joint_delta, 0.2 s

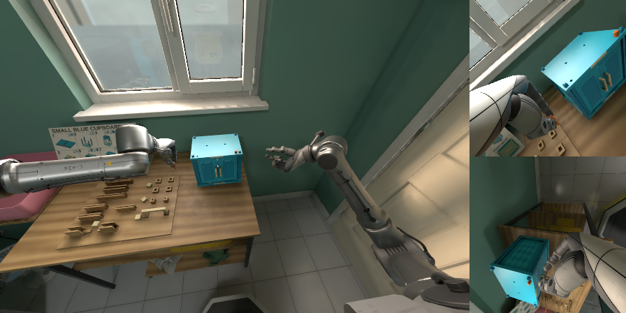R joints 16 40 -5 126 68 -77 165, 614 -213 255, 56 83 -4, -2 -3 -100, 7, tips 16 33 134, 17 68 136, 7 47 80, -11 43 71. L joints 66 66 -77 124 40 -62 74, 637 193 231, 4 -1 -100, -98 21 -4, 0, tips 17 -38 134, 17 -59 136, 7 -48 68, -11 -46 60. Torso joints 750. Base. Head -7 42. Camera 138 -9 695, 73 -9 -67, -12 -99 0

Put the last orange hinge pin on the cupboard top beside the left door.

R502501501501502498502501t500500500i500501500m500500500r500500500 L563457505469562483473500t504469485i507533482m500500500r500500500 T498 B500500500
